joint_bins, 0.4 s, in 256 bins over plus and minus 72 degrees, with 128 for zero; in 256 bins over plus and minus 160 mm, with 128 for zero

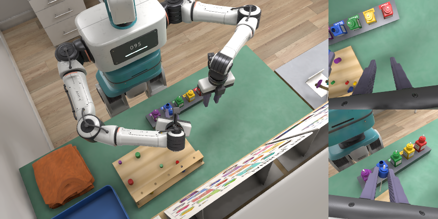R joints 81 13 -82 67 -52 100 -79, 374 20 144, -68 32 -66, 58 78 -22, 23. L joints 100 42 -85 104 -79 100 -127, 436 179 190, -2 0 -100, 17 99 -1, 36. Torso joints 386. Base. Camera 836 -251 1178, -42 22 -88, 51 86 -3

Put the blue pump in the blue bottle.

108 132 141 134 147 127 110 0 125 124 126 122 124 125 132 72 128 128 128 128
